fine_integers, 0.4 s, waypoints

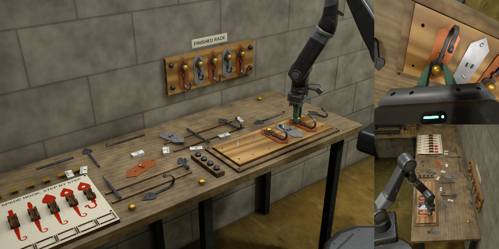R 456 84 845, 0 1 -100, -27 96 1, 32. Base. Camera -402 1426 1572, 69 -58 -43, -66 -75 -5
45612,8437,84479,-4286,31077,112,3197,0,0,0

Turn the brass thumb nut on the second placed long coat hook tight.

45650,8461,84444,-18330,25456,98,3197,3,-4,0
